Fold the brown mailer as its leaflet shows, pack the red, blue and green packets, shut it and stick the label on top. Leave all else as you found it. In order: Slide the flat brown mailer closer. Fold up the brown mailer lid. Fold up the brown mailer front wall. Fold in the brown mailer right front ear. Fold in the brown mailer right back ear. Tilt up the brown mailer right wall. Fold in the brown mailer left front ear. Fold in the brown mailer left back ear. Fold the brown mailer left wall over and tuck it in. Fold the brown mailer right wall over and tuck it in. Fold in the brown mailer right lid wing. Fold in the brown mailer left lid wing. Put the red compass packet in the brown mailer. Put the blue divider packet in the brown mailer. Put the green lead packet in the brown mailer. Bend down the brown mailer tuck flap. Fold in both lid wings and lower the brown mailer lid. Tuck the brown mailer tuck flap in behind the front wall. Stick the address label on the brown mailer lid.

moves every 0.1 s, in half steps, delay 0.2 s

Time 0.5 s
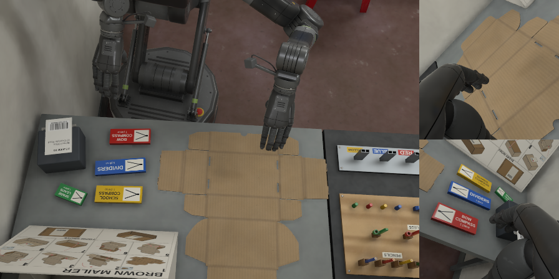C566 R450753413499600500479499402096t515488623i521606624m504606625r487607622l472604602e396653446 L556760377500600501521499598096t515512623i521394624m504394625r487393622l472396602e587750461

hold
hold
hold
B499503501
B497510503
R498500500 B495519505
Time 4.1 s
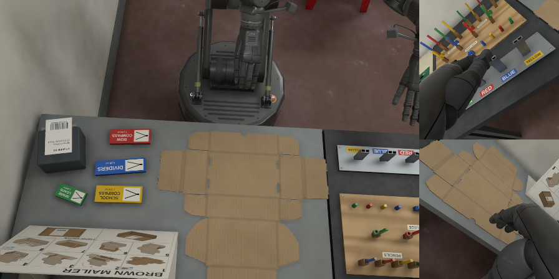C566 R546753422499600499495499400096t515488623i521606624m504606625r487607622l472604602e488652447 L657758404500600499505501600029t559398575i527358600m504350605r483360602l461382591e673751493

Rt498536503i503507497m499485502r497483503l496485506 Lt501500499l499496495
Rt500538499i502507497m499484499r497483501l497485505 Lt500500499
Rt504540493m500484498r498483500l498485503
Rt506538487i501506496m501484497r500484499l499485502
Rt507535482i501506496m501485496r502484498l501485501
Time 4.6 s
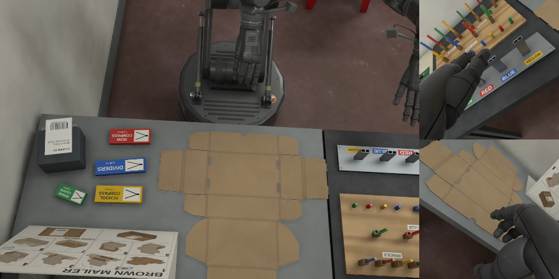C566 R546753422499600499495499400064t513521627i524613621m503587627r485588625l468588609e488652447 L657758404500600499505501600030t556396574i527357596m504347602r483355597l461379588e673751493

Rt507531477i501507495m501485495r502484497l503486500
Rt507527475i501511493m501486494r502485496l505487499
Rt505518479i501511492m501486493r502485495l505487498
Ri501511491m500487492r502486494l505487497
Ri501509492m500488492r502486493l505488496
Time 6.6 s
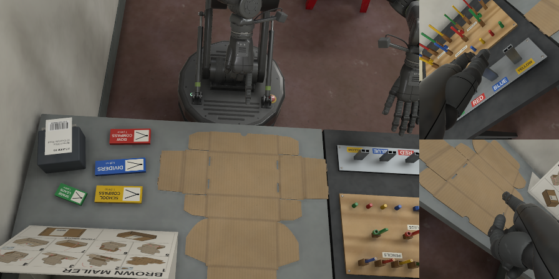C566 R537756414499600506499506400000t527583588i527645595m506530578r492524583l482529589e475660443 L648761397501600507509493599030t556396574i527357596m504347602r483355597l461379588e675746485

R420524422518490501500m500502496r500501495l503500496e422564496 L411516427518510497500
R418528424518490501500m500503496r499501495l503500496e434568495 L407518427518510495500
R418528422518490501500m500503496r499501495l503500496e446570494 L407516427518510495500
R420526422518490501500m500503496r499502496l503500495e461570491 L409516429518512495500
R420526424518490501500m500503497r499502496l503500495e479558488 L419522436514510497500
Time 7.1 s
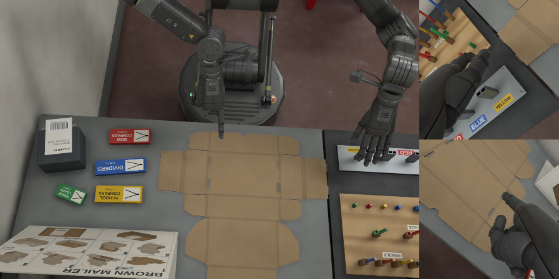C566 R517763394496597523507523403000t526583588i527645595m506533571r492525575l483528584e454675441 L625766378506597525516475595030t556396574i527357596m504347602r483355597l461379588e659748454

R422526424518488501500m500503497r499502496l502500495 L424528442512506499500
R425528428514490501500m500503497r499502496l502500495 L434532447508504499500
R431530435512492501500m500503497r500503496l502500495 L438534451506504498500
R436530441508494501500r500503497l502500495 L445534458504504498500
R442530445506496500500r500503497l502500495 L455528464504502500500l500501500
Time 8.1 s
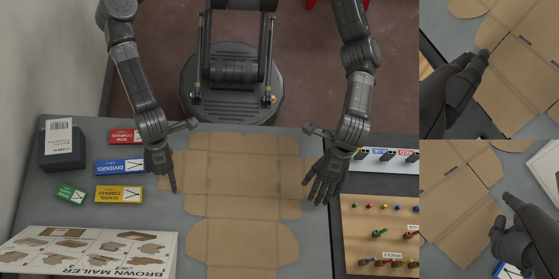C566 R483778361491589544518545412000t526583588i527645595m506540564r491533563l483528572e455704432 L597779355511591540524459588030t556396574i527357596m504347602r483355597l461382591e625742428

R498498500r500503498l500501496
Rl500501496
Rl500502496
Rl500502497
Rl500502497
Rl500502497 L500496504
R504496502l500502497 L500494504
Rl500502497
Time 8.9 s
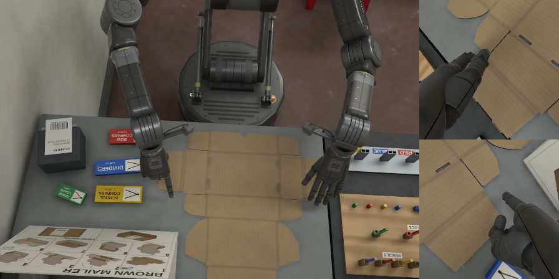C566 R480780358491589545519546413000t526583588i527645595m506540564r491538559l481531563e458707430 L597779355511591539524459588030t556396574i527357596m504347602r483355597l461380588e625742428

Rl500502497
Rl500502497
Rl500502497
R500500504l499502497 L500500504
R500506504l499503498 L502508504
R498514504l499502498e508504497 L502516504
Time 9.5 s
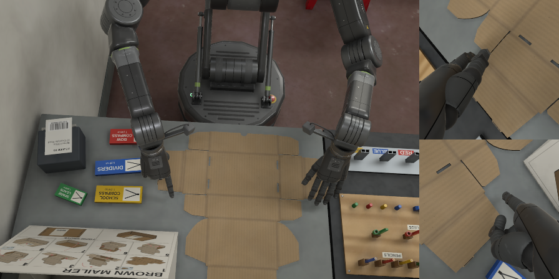C566 R481780358491589545519546413000t526583588i527645595m506540564r491538559l480535557e458707430 L597779355511591539524459588030t556396574i527357596m504347602r483355597l461380588e626742428

R498524504 L502524504
R500526504 L500528504
R500524506 L500526506
R501512514 L501516516
R501504538i501502498 L503506538
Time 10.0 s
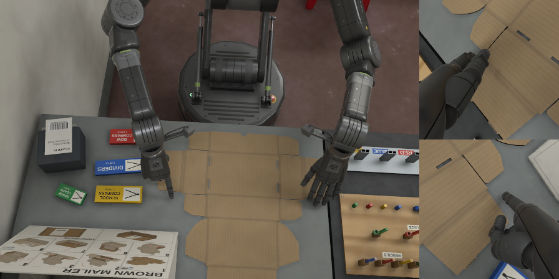C566 R480785359491589545519546413000t526583588i527645595m506540564r491538559l479537554e458709430 L597784356511591539524459588030t556396574i527357596m504347602r483355597l461379588e626745429

R503502562i501503495 L505502563
R504500577i502504494 L506500577m501503503
R504498577i502501499e451470532 L504500579m501503504
R505498573i501495506 L504500575m501503504
R505498569i500493509 L505500571
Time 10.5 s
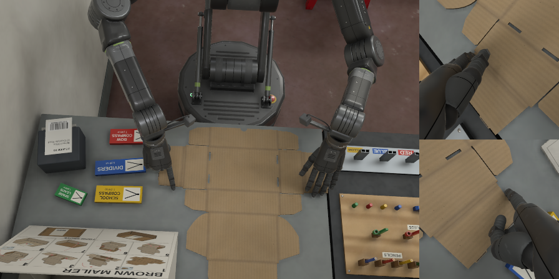C566 R481787369491589544519545413000t526583588i527649589m506540564r491538559l479537554e448705436 L598786366511592538524461589031t556396574i527357596m504345599r483355597l461379588e633752436

R505498569i498491512 L505500571m501504505
R503500568i497489512 L505500571m501504505
R503500564i497488512e466502531 L505500567m501504505
R502502556i498492509e472506526 L504500556
R499504538i500494506e485508513 L503500538m500504505
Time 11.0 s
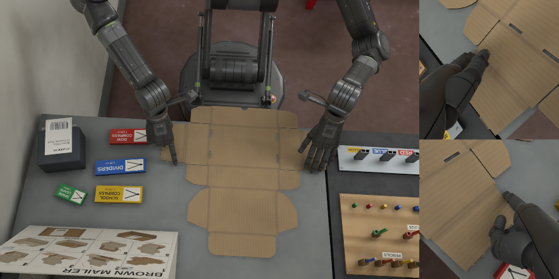C566 R482787385491590543519544412000t526583588i527645595m506540564r491538559l479537554e438699444 L598786382511592538524461589031t556396574i527357596m504345600r483355597l461379588e642759447

R498504522i502498502 L502502520m500504504
Ri504502497 L501502508
Ri506504494 Lm500505505
Ri506504494 Lm500504504
Ri505504494 Lm500505505
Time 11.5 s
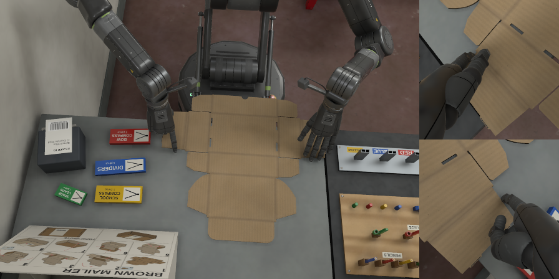C566 R482786395491590543519544412000t526583588i525641599m506540564r491538559l479537554e433700449 L599786392510592538524461589031t556396574i527357596m505345601r483355597l461379588e646760451

R502500500i502501498
Ri497499503e496528500 Ll500501500
Ri493496506e487550507
Ri491496506e485556511 Lm500505506
Ri489491510e491552507 Ll499496495
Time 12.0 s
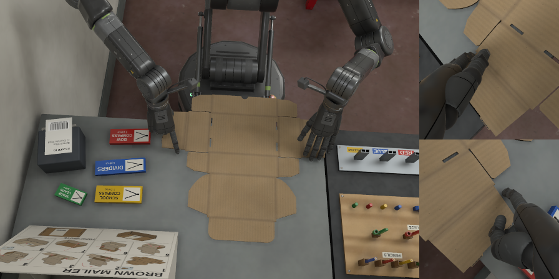C566 R482787395491589544519545413000t526583588i531647592m506540564r491538559l479537554e432702449 L599786392510592538524461589030t556396574i527357596m505346601r483355597l460379588e646760452

Ri492490510e491552511
Ri496491509e495554510
Ri503495505e497556510
Ri510498502e502554506 Lm499504505
Ri512501498e504552506
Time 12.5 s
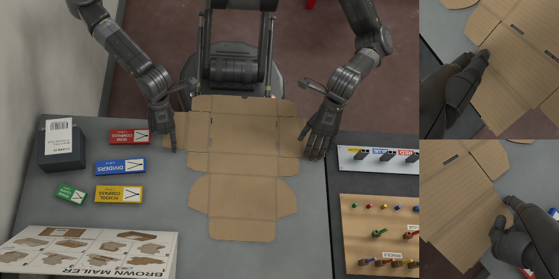C566 R483786395491590543519544412000t526583588i520641600m506540564r491538559l479537554e429715452 L599786392510592538524461589030t556396574i527357596m505347602r483355597l461380588e646760452

Ri512503496e508552505
Ri512504494e510554505 Lm500505505
Ri507503494e514554505 Lm500506505
Ri499502497e516554505
Ri489499502e514542503 L502502504m500504503
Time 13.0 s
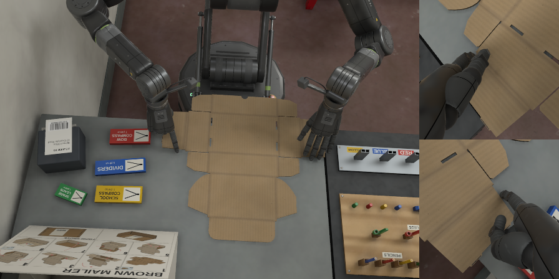C566 R482787395491590543518544412000t526583588i533644595m506540564r491538559l479537554e429729455 L599786392510592538524461589030t556396574i527357596m504347603r483355597l460379588e646760452

Ri487496506 Lm500504503
Ri487494509 Lm500505505
Ri487494507 Lm500505505
Ri491493508 Lm500504504
Ri496494507 Lm500504505
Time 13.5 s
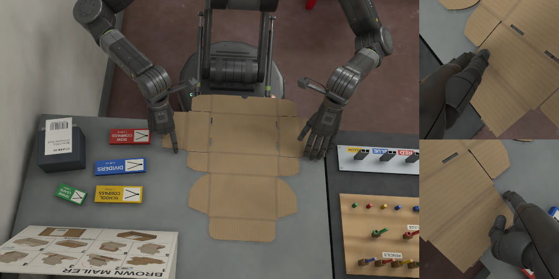C566 R482787395491589544519545413000t526583588i525645595m506540564r491538559l479537554e431737456 L599786392510592538524461589029t556396574i527357596m504348602r483355597l460379588e646760452

R498494500i506498503 L500492502
R496480498i513504495 L500478500e505480486
R496466494500498500500i512504495 L490470501498498500500m500503504e513472485
R493454489496494498500i509504495 L475468506490496501500m500498498e509480489
R485462487490486495500i500501498 L450484518480496504500m500496496
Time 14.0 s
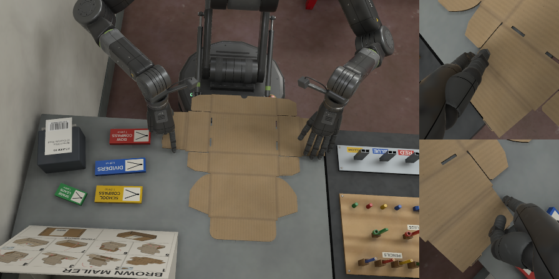C566 R482785395491589544519545413000t526583588i524642599m506540564r491538559l479537554e432736455 L599784392511592539524460588028t556396574i527357596m504351606r483355597l460379588e647759451

R479478484485478491500i496500500 L426508528469494506500m500496495
R473492482481472489500i495501499 L409528535465492505500l500501500
R471496480479470488500i497502497 L405532535462492505500
R474498478477468488500 L405532533461492507500
R476498476477470488500 L408532529461492507500l499496495
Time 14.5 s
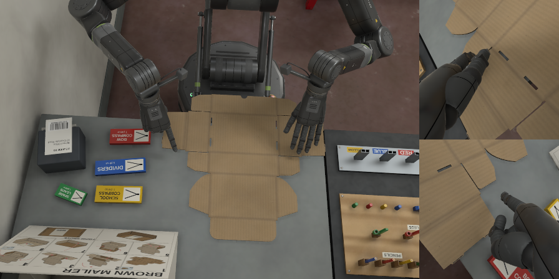C566 R478778390490594533535534413000t526583588i528644597m506540564r491538559l479537554e428734458 L584783396506598520520479596030t556396574i527357596m504347602r482355597l460379588e645762452

R476498474479470488500 L406532527461492507500
R478498472479470488500 L406530525461492507500
R480498470477468488500 L406532523461492507500e436542525
R482500469477470488500 L406532519461492507500e434538525
R488504467475472488500 L411530515463492505500e432534525
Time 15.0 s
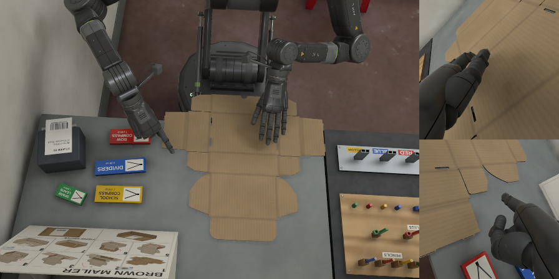C566 R471778382495599512561513422000t526583588i527643597m506540564r491538559l479537554e425735464 L559792402500599485513515598030t556396574i527357596m504347602r482355597l460380588e632776460

R497512466473474488500 L417530512465492505500e432528525
R503518466471476488500 L437530509474496504500
R505522466469478488500 L463532505484498503500
R505522466469478488500 L488534503
R505522466469478488500 L500530500498500502500
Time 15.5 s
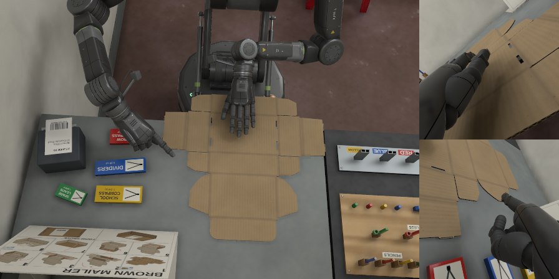C566 R469780373505600491577491437000t526583588i527643597m506540564r491538559l479537554e426739464 L537799404498590457506543590030t556396574i527357596m504347602r482355597l460379588e615784466

R505522466469478488500 L502524498494500502500
R505524464469478488500 L502518496486500501500
R505522466471480488500 L500512494478500500500
R502520470475482490500 L503512490472500502500l500498497e504502500
R502510480480488494500 L501510486466500501500e502500498
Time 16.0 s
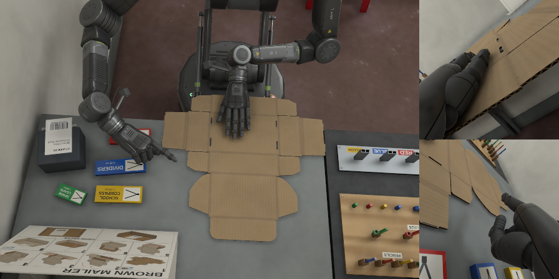C566 R470787362523591465585464462000t526583588i527643597m506540564r491538559l479537554e434749461 L534807404497586449504551586030t556396574i527357596m504347602r482355597l460379587e614785469

R503504490 L501510484464500501500t500500501m500501501l500498497
R502498500496498500500 L501508484464500503500l500498497
R502498502 L501508482464500503500m500500501l500498496
R506498500 L501506484466500501500l500498496
R514496497 L503504486472500502500l500498496
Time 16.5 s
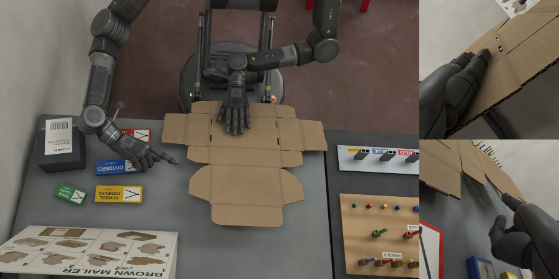C566 R471790357531584455586455476000t526583588i527643597m506540564r491538559l479537554e440753457 L534809399496567426503574567030t556396574i527357596m504347602r482355597l460378587e614785469

R535494491498498502500 L503500488482500501500l499499496
R562490481496498502500 L503500492490500499500m500499499l499498497
R582490474494498500500 Lt501500500l499498497
R588490473492498499500 Lm500501500l500500501
R586490474492498499500e532502474 Li500500501
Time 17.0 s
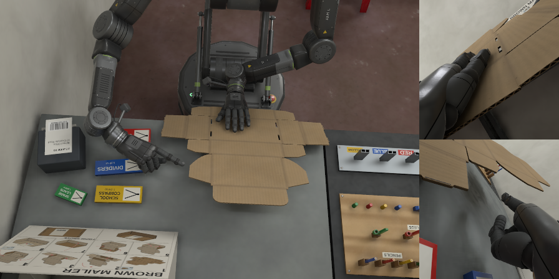C566 R478789355531583455586455477000t526583588i527643597m506540564r491538559l479537554e443753455 L533809396495550413503587550030t556396574i527356596m504346602r482355597l460377584e611785468

R582488474494498500500e532498472 Lt501501501i500501502m500501500
R564490481496498500500 Lt500500501i500501501l500501500
R539496491496498500500 Lt499500501i500500499m500500501l500501500
R514494495 Lt500500501i501500500
R504496500 Lt497499500
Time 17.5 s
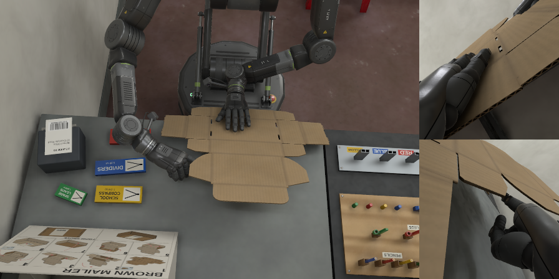C566 R499787348533581451586453481000t526583588i527644597m506540564r491538559l479537554e452755449 L534809396495549413503587549030t557397574i527356597m504346601r482355597l460377585e611785468

Lt498500500i500501501
hold
hold
L502498502506498500500t502501501m500501500
L502498506512498499500t503501501i499501502
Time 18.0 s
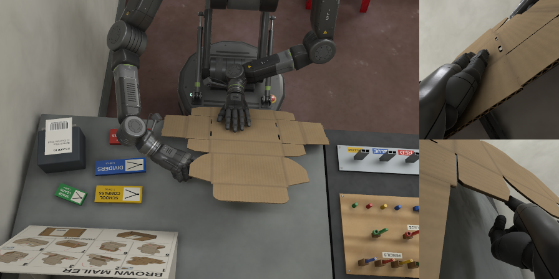C566 R501787347533580450586453482000t526583588i527644597m506540564r491538559l479537554e453755448 L534809396495550413503587549030t554396574i527356596m504346602r482355597l460378585e611785468

R502496502 L503496510522500498500
R502496504500498502500 L503496514532500498500t500500501i500500501e516500503
R502494506i501504494 L503494518538498499500t499500500r500501502e514500503
R501492508502496502500 L503492518540498497500t501500500r500501502
R503490510502494502500 L505492516540500497500t497499499i500503503m499503504
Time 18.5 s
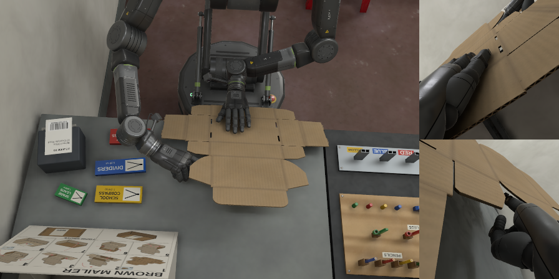C566 R501787347533580450587453482000t526583588i526644597m506540564r491538559l479537554e453755448 L534809398496561421503579561031t557397575i527355596m505346600r482354596l460378585e613786469

R503490510500494502500i502504494 L505494514542500497500t495498500i500504504m499504505
R501492510500494502500 L505494514544500497500t496498500i500504503m500505506r500503504
R501492510 L503496512544500497500t500499500i500503503r500504504
R501492508500496502500i501504494 L503498510542500497500t500500499m500506508r500504505e489494485
R502492506500496502500 L503500510542500497500i500505506r500505505e485494481
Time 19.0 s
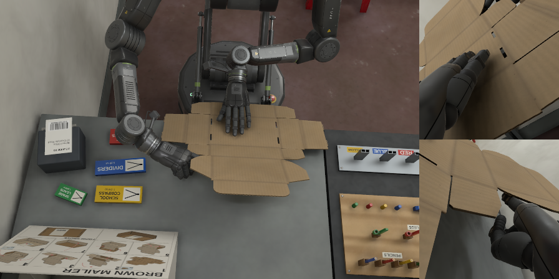C566 R501786349534581452588455486000t526583588i527644596m506540564r491538559l479537554e451754448 L534806404497583445504556583032t554395575i527355594m504343597r482353595l460378585e614786470

R502490506502494502500i499504494 L503502510540500497500t501500500m500508510
R503488510506492502500i499504494 L503502508538500497500m500507509r500506506
R503478518510486507500i498504494 L504506506530502498500i500504505m500508510
R502468528513476511500 L504508506i500504505m500508509
R502464532519474515500i501504494 L504508504512500499500t501501500i500504505m500507508r501505506
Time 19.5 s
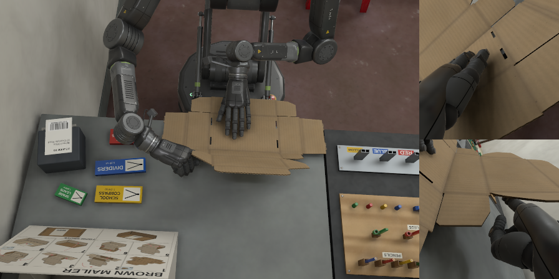C566 R501785351534583456590457489000t526583588i526645596m506540564r491538559l479537554e450753448 L534804407499595469505531595032t555396574i527355595m504343598r482354595l460378585e610785467

R499470534523476520500i503504494 L504510504
R499476534522478524500i506504494 Lt501500500i500504505m500508509r501505506
R501480536522482526500i507504494
R503480540522486530500i507503494 Lt499500500i500505505
R503484544520492532500i505503494 Li501504504m500508509
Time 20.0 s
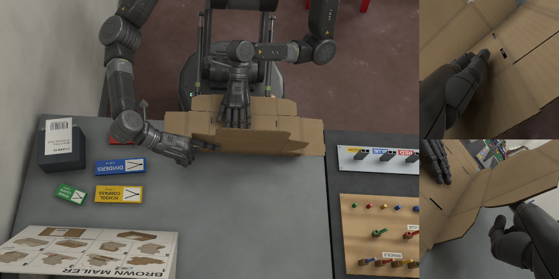C566 R500778360528593477596472502000t526583588i526647593m506540564r491538559l479537554e450743442 L534803407499596473505527596031t556396574i527356596m504345600r482355597l460378585e610785466

R506488551518500533500i502503495
R510494559515506535500i500504494e473480510 Li500504504
R513498563511512535500i497503495e469482516
R515502565510518531500i495500501 Lm500508508
R517510565508522527500i495497505
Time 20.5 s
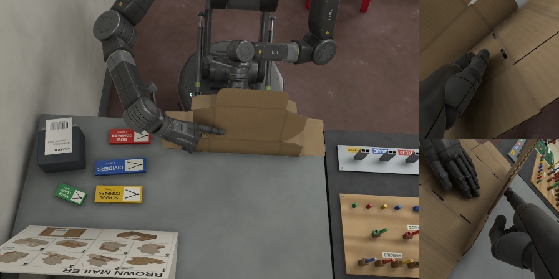C566 R500776373500600495600500503000t526583588i530651587m506540564r491538559l479537554e447736441 L534803407499596473505527596031t555396574i527357597m504345601r482355598l460378585e610785466

R517516561506524525500i498494510 Li500504505m500508508
R514516549505518518500i503490514 Lm500510510
R512514533503512512500i508489514 Lr500504504
R507510519503506508500i510488514 Li500504504m500510510
Ri511492509 Lm500510510
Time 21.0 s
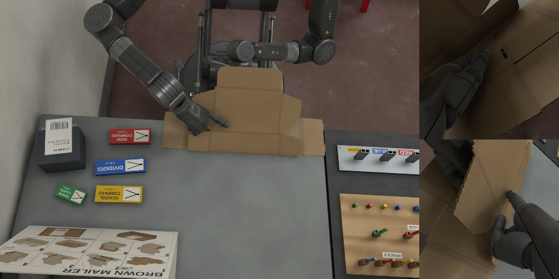C566 R502778388478597503596522485000t526583588i523648591m506540564r491538559l479537554e441735446 L534803407499596473505527596031t555396574i527357597m505346601r483355598l460378585e610785466

Ri511495505
Ri512500499 Lm500510510r500503504
R498508506502496504500i513503494
Ri512503494 Lm500511511
Ri511503494 Li500503503r500502503
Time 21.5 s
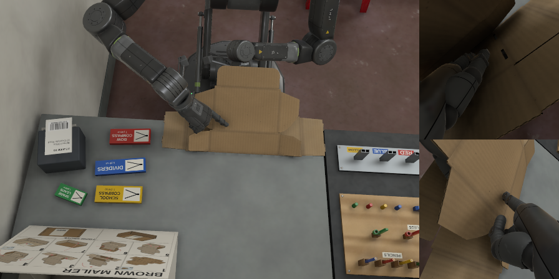C566 R503778390477597505595524481000t526583588i527645595m506540564r491538559l479537554e440735446 L534803407499596473505527596030t555396574i527357597m505346601r482356598l460378585e610785466

Ri508501497
R506500502i505499500 Li500502503
Ri500496507 Lr500502502
Ri497491513
Ri495490514 Li500503503m500511511
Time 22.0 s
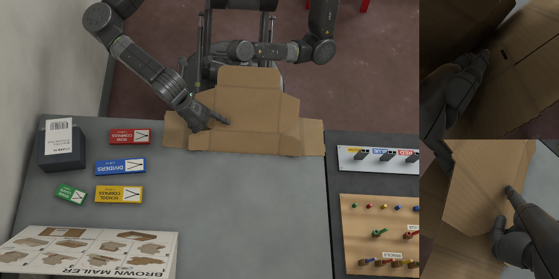C566 R502779391476597505595524481000t526583588i531651586m506540564r491538559l479537554e440736447 L534803407499596473505527596030t555396574i527357597m504346601r482355598l460378585e610785466

R499498484500492498500i495490513 Li500504504r500502501
R493494459497486492500i496489513 Li500503503
R487488437493480485500 Li500502502m500511512
R484484423492478477500i502493508 Lr500503503
R484488425490480471500i505497502 Lr500502502
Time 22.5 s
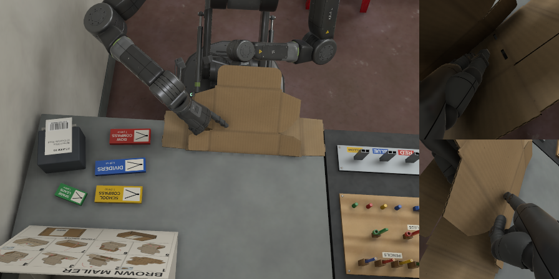C566 R503778389479598504596521484000t526583588i525645595m506540564r491538559l479537554e441736445 L534803407499596473505527596030t555396574i527357597m504346601r482355598l460378585e610785466

R483500439488484467500i509504495 Lm500510511
R484508451486490467500i509504495 Lm500510510r500502503
R487512455484496467500i507504495 Lm500511511
R491512457482504467500i502505495 Li500502502m500512512
R491516459480510470500i495505494 Lm500510510
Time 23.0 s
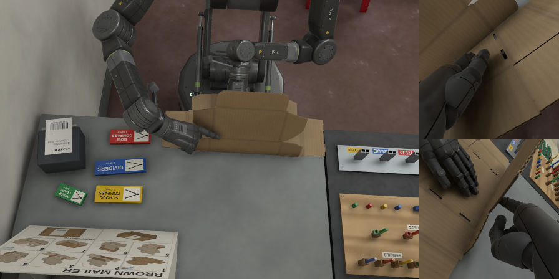C566 R499777370506600493600494500000t526583588i530639602m506540564r491538559l479537554e448738442 L534803407499596473505527596030t555396574i527357597m504346601r482356597l460378585e610785466

R487518463482518479500i493505494 Lm500511510r501502502
R486518467485524485500i495503496e491520517
R486516473492524493500e489512513 Lm500512512
R487514481500520500500 Lm500512512
R475510488502514502500
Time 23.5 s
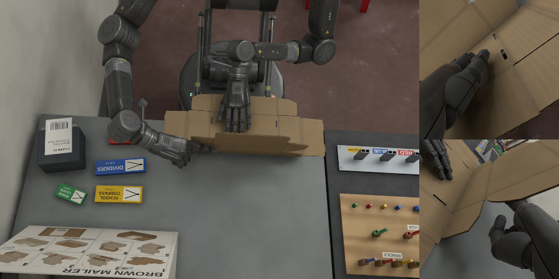C566 R497781360527594478596471494000t526583588i527645596m506540564r491538559l479537554e449744444 L534803407499596473505527596030t555396574i527357597m504346601r482355598l460378585e610785466

R452506494i501502497 Lm500513512
R430504501
R415500506500500500500 Lm500513513r500502502
R429498507 Lm500513513
R466496503 Lm500514513
